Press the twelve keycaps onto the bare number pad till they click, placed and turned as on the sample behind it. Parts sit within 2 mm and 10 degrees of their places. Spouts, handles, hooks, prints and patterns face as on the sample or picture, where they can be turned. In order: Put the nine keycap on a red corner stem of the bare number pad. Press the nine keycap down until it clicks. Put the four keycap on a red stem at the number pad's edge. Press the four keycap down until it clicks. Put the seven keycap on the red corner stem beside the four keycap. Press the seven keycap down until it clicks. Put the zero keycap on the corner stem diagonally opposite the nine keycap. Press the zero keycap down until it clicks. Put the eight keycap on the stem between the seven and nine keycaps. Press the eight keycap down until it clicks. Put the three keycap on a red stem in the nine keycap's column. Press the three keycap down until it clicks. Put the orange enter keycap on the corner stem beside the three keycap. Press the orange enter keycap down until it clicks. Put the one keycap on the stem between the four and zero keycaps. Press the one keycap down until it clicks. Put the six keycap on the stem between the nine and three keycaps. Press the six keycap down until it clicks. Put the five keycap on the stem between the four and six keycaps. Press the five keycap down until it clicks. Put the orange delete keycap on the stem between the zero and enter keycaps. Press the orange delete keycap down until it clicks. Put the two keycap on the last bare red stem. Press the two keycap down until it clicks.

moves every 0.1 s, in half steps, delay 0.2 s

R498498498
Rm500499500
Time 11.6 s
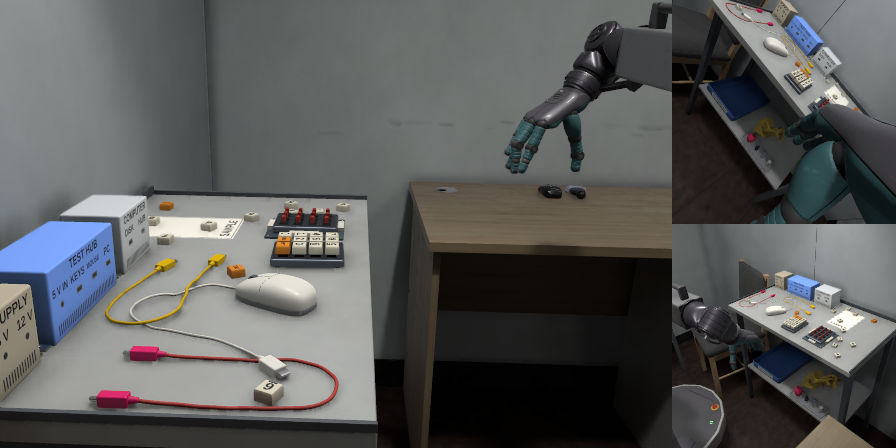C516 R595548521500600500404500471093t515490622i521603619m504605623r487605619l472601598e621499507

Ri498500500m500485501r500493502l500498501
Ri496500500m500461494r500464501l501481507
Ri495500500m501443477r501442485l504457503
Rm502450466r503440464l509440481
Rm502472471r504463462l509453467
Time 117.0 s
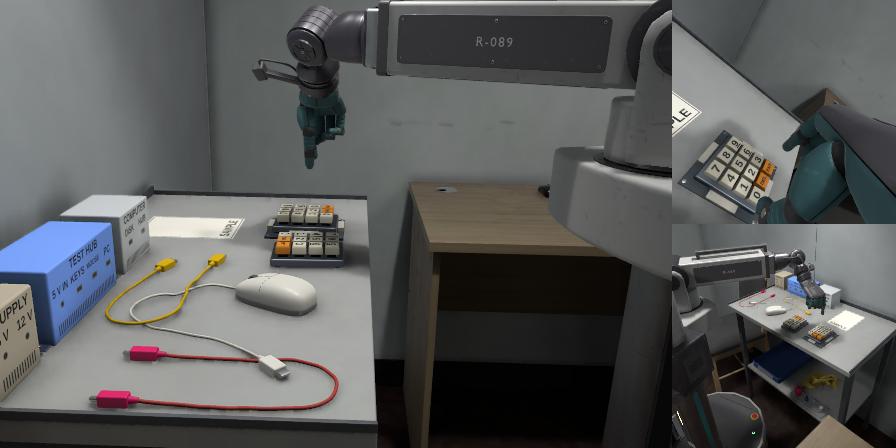C516 R492545521501600500505500600035t515510622i515585623m506536587r491531578l482532571e515495479

hold
hold
hold
hold
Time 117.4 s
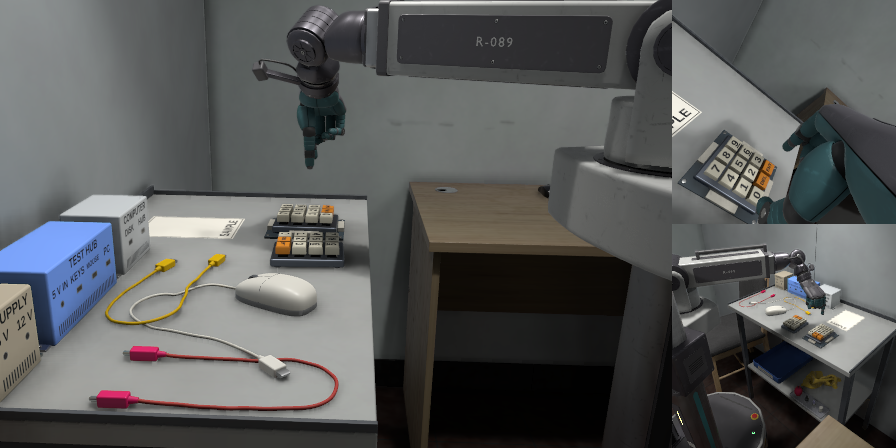C516 R492545521501600500505500600035t515510622i515585623m506536587r491531578l482532571e515495479

hold
hold
hold
hold
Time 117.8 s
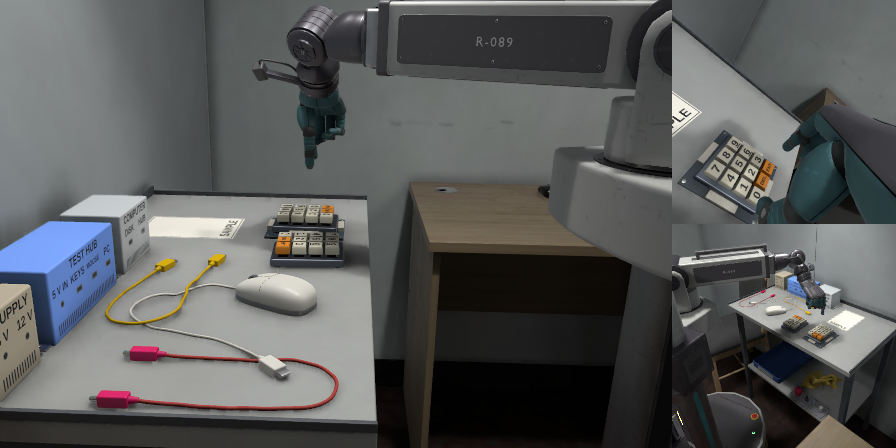C516 R492545521501600500505500600035t515510622i515585623m506536587r491531578l482532571e515495479

done
